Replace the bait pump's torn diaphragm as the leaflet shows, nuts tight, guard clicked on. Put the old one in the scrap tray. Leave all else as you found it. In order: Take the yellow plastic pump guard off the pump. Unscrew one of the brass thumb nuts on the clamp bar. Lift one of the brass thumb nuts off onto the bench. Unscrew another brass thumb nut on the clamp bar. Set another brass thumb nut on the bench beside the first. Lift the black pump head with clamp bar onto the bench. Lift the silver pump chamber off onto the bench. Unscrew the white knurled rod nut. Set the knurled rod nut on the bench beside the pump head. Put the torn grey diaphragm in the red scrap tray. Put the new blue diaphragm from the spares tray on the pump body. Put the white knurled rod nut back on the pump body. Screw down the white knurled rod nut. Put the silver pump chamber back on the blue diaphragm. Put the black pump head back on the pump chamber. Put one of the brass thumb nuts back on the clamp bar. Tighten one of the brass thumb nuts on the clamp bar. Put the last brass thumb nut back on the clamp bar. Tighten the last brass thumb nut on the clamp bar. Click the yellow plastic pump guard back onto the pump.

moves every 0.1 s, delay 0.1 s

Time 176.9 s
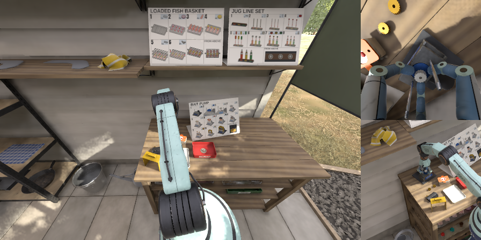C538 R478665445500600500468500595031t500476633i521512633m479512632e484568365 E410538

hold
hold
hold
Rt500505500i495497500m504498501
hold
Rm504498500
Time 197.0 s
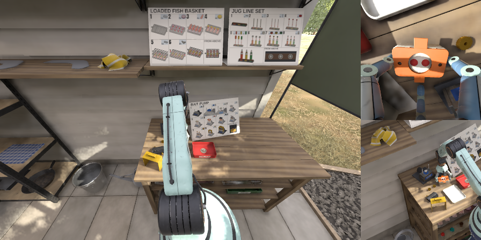C538 R503676422500600500431500572092t500439647i546528646m458524646e494554359 E410538

Rt500520499i484486498m514492498
R499500500500499500500i484483497
R499500500
R500500499500499500500t500516499i485480497
R500500499
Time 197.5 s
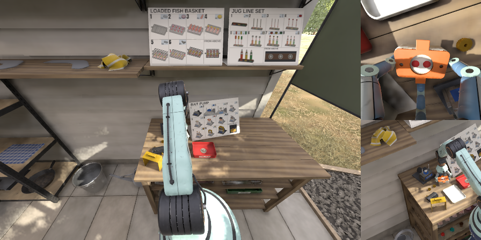C538 R503676422500600500430500571078t500443647i544531646m473516644e494554358 E410538

R500500499500499500500i486478497
hold
hold
R500494500i487477497
R500486499
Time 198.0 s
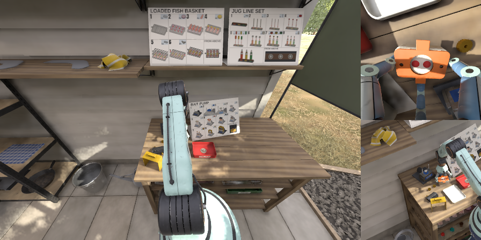C538 R503676422500600500429500570078t500443647i544531646m473515644e494554358 E410538

R500476499
R500467500
R499457500
R499451500t499516499i487478497
R499450501
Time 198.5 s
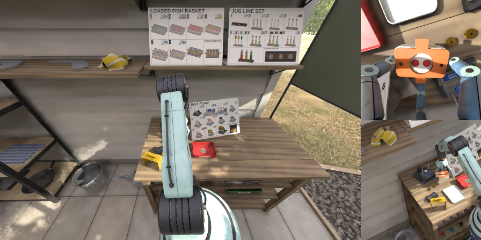C538 R503659422500600501429500570078t500443647i545530646m473515644e494546352 E410538

R497454503499499500500
R492465509499496500500
R485475517500492500500
R476487527500487500500
R469494534499483500500
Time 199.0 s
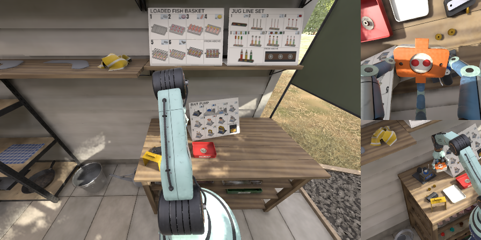C538 R498640427500600501423500564079t500442646i546529646m474515644e493540347 E410538

R466499538499482500500
R466500539500482501500
R469500535501484501500
R473501530501486501500
R480503521500489501500
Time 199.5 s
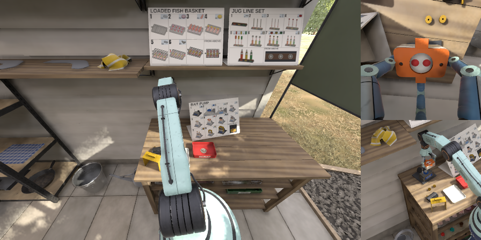C538 R481640446500600500407500536079t500442646i546529646m474515644e487558360 E410538

R488504514500493500500
R494502507
R498500502501499500500
hold
hold
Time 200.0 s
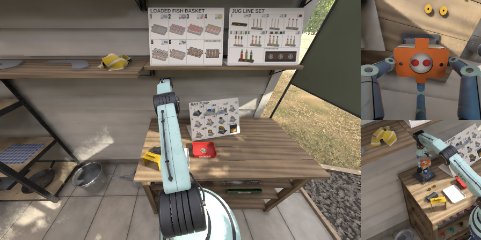C538 R476641452500600500404500527079t500442646i546529646m474515644e486569365 E410538

R501504501498501501500
R502508502497502501500
R502508502497502500500
R500506500
hold
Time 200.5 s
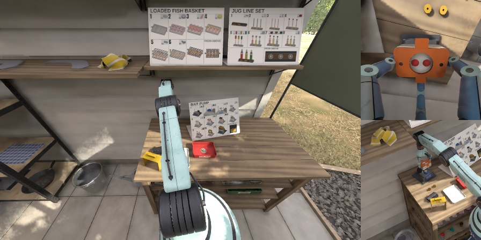C538 R476644452500600497405501530079t500442646i546529646m474515644e487574367 E410538

hold
hold
hold
R500507500
R500516500
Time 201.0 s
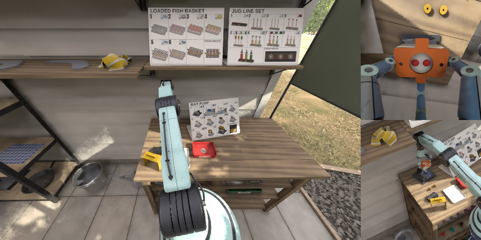C538 R476645452500600497405501530079t500442646i546529646m474515644e486574368 E410538

R500522500
R500524500
R501522499
R500519500
R500514500
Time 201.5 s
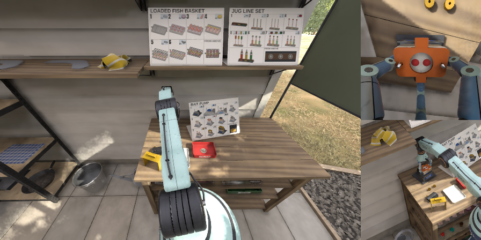C538 R476657452500600497405501530079t500442646i546529646m474515644e486578369 E410538

R500510500t499513500i487488499
Rt500504500i497495500
Rt500499500i501500500m499501501
R500500501500501500500t500496500i503501500m497502502
Rt500495500i504502500m495503502
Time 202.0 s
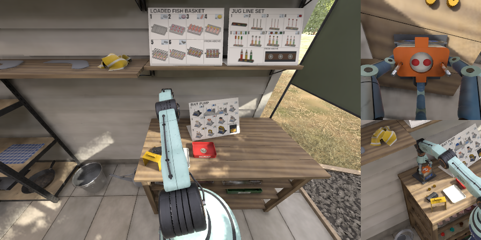C538 R476661452500600497405501530081t500441646i547530647m473516645e486580369 E410538

R501499501500501500500t500488500i511505500m477513503
R501499501500501500500t500493500i510503500m476514502
R500500501500502500500t500499500i505501500m479512500
Ri500499500m489506498
R500500500m494503499
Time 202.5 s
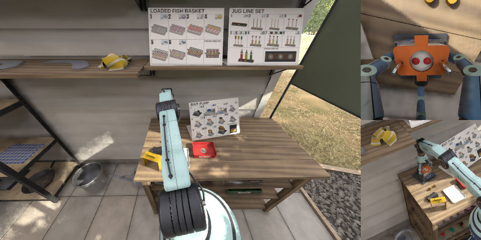C538 R476661453500600497405501532112t500433647i557534647m448530648e486581370 E410538

Ri499499500m497502499
hold
hold
R500489500
R500478500
R500470500
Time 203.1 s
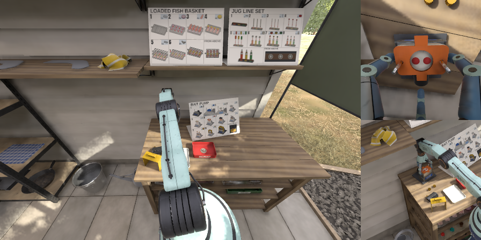C538 R476659453500600497405501532113t500435647i556533647m444532647e486580369 E410538

R500468500
R500468499501500500500
R499471496503500500500
R496482487
R492494476
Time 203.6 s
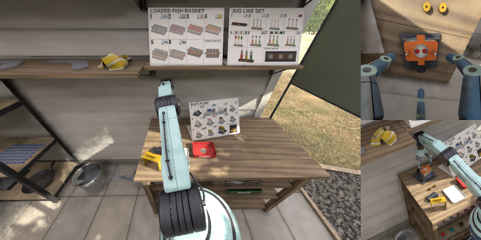C538 R476643452500600499405500532114t500435647i556533647m444532647e486571366 E410538

R488500462500499500500
R485502452
R484502447500499500500
R484504446499498500500
R485512452
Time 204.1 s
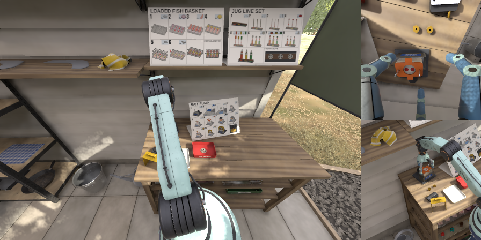C538 R469642429499600501405499531114t500435647i556533647m444532647e479543347 E410538

R487521459499499500500
R488532462499499500500
R489538465499499500500
R489540466499498500500
R490537469
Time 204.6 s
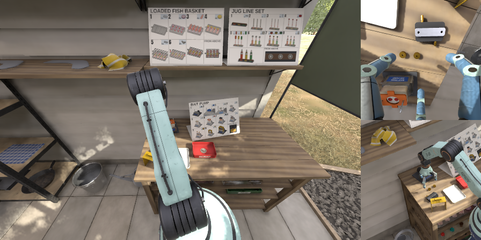C538 R462655409499600500404499529114t500435647i556533647m444532647e475539340 E410538

R492529475500499500500
R495518484
R498509492
hold
hold
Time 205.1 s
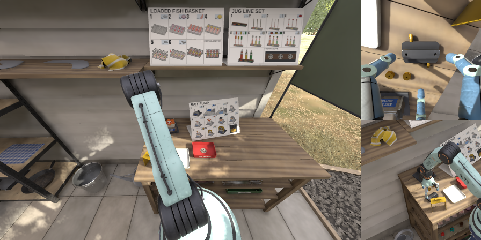C538 R459668397500600500404500527114t500435647i556533647m444532647e470540340 E410538

hold
R500506501
R499513501500500499500
R499516501
R500516501
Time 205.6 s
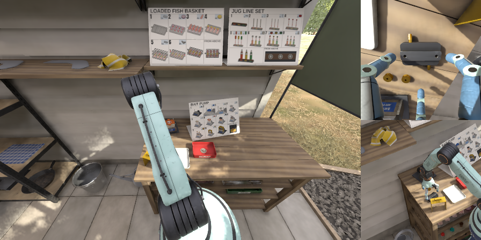C538 R459672398500600500404500527114t500435647i556533647m444532647e470542341 E410538

R500514500
R500511499t500507500i495497500m505497500
R500507500t500513500i490494500m510494500
Ri490494500m510494500
R500500500t500498500i490494500m510494500
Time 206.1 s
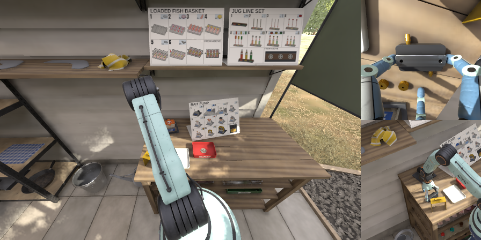C538 R459678398500600500404500527100t500443647i551530647m450529647e468546345 E410538

R500500499500499500500t500496500i497497500m502499500
Rt500503500i492493500m506496500
Rt500512500i490492499m510494499
R500500499500499500500t500514500i489491499m512493499
Rt500519499i484487498m515492497
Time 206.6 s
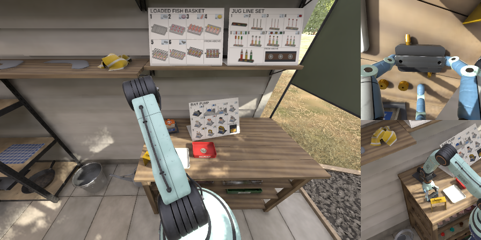C538 R459678398500600500403500526089t500441646i546529646m461522646e468546345 E410538

R500499499500499500500t500519499i484484498m511494498
Ri485482498
R500500499500499501500t500516499i486479498
hold
R500500499500499500500
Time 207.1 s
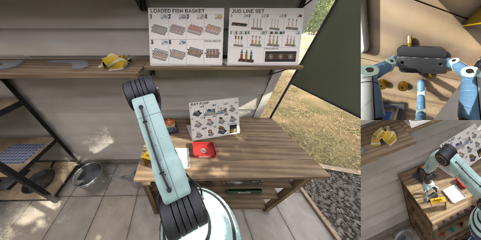C538 R459678397500600500403500524077t500444647i544532646m474515644e468546344 E410538

Ri486478497
hold
hold
R500494500
R500487501i487477497
R501480503
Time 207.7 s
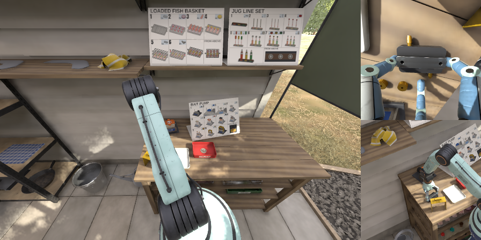C538 R459677397500600500403500523077t500444647i545531646m474515644e469545344 E410538

R502475507
R505471514
R507467522499501500500
R508463527
R509460530500501500500
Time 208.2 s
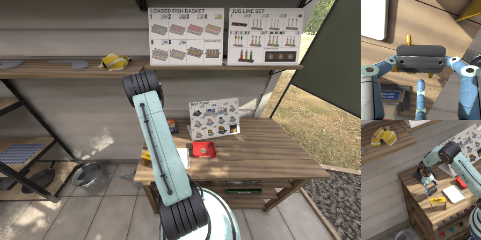C538 R461663403500600500403500524078t500444647i547530646m474515644e472540340 E410538

R509460529
R509465527
R509474526500501500500
R508483526
R509490531
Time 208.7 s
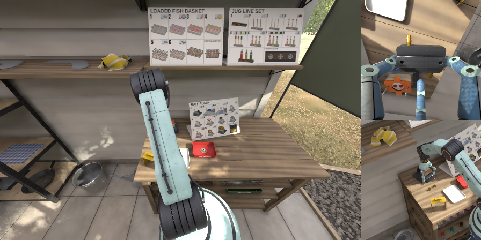C538 R465644418500600500403500525078t500444647i547530646m474515644e477539342 E410538

R512497537500501500500
R514500543
R515500546
R513500544500501500500
R511500538
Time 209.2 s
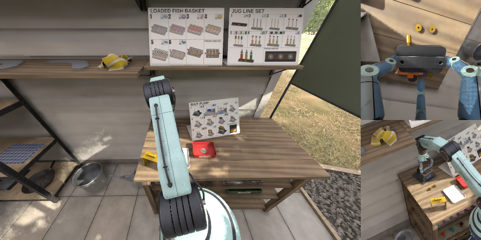C538 R472642439500600499404500527078t500444647i547530646m474515644e482554356 E410538

R508502527
R506504517
R503502508
Rt499516499i487478498
hold
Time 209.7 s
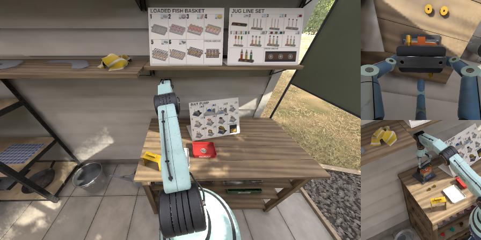C538 R476643452500600499404500528078t500444647i547530646m474515644e486570366 E410538

hold
hold
hold
R500504501501503499500
R501507502501505499500
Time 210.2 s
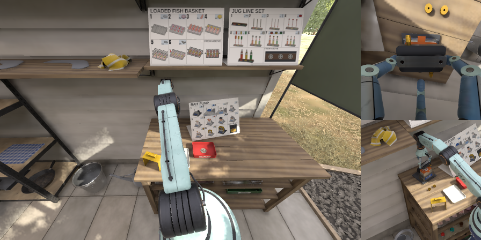C538 R476643452500600500404500527079t500444647i549529647m474515644e486570366 E410538

R501508501
R500506501500501500500
R500503500
hold
hold
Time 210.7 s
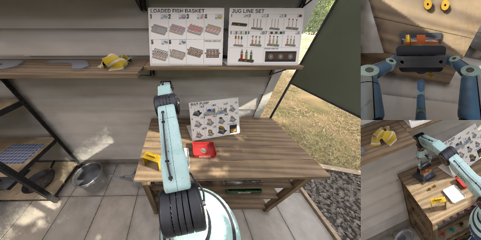C538 R476647453501600501405500532079t500444647i549529647m474515644e486571366 E410538

R500509500
R500517500
R500517500
R500512500t499512500i486488499
R500506500t500504500i496495500
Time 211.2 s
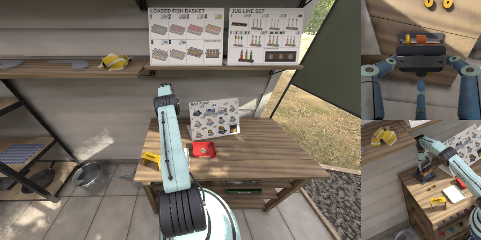C538 R476652453500600501405500532079t500444647i549529647m474515644e486573367 E410538

R500501500500501500500t500499500i501500500m499500502
Rt500497500i503501500m497502502
R500500501500501500500t500495500i504502500m495503502
R500500501500501500500t500488500i511505500m477513503
R500500501500502500500t500491500m475514502
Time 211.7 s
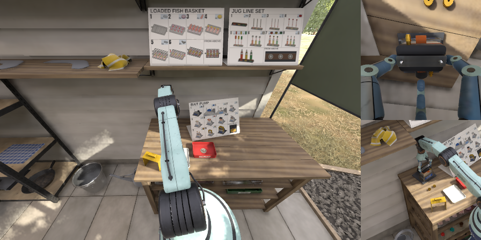C538 R476653453500600501406500533085t500440647i551531647m472517646e485573367 E410538

Rt500497500i504501500m478512500
R500500501500501500500t500502500i498498500m488507498
Rt500503500
Rm497502499
R500499500
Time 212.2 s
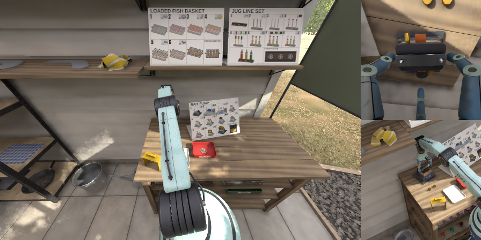C538 R476653453500600501406500535113t500434647i557533647m445531647e486574368 E410538

hold
hold
hold
R500490500
R500479500t500506500i496498500m505497500
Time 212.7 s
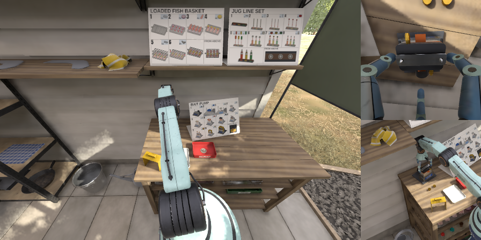C538 R476653453500600501406500535114t500435647i557533647m444532647e486574367 E410538

R500473499t500512500i491495500m510494500
R500474497499501500500i491495500m510494500
R498481491499505500500t500507500i491495500m510494500
R495492483500508500500t500504500i490495500m510494500
R493498476500511500500t500503500i490494499m510494496
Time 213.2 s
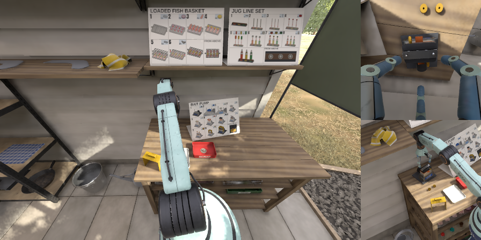C538 R476641451500600500408500540089t500447647i547527647m456526647e486568365 E410538

R493500473500513500500t500505500i490494496m510494493
R494502472500513500500t500507500i490494491m511494488
R493502472499513500500t500511494i489493487m511494489
R493502472499513500500t500512491i490494490m510495493
R493502471499513500500t500511488i491495494m509495497
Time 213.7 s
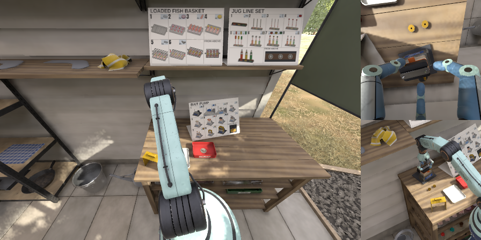C538 R472642436500600501420500560055t500458644i529517636m473516634e482551355 E410538

R493502471500513500500t500512491i492495498m505497499
R493502472500513500500t500509494i495497499m504498499
R493504472499514500500t500507498i496498500m502499500
R494508474499514500500t500505499i498499500
R494514477499513500500t500504500
